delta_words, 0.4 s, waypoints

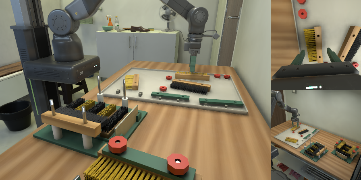R 268 238 865, 0 100 0, -24 0 -97, 77. Base. Camera 301, 0 38 92, 100 1 0

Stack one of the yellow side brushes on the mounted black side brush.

R right 6 down 7 away 6 tipaway 0
